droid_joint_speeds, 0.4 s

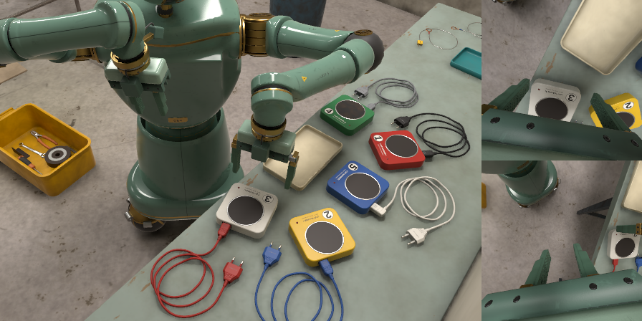R joints 145 21 -84 95 -93 118 -122, 486 -28 179, -9 15 -99, 31 94 11, 42. L joints 137 44 -98 103 140 -109 67, 585 202 63, 8 -4 -100, 45 89 0, 110. Torso joints 77. Camera 1213 80 798, -67 8 -74, 9 100 3

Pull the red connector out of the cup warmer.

[0.00, 0.00, 0.00, 0.00, 0.00, 0.00, 0.00, 0.62, -0.16, -0.03, 0.00, 0.03, -0.21, 0.14, -0.01, 0.00, 0.000]
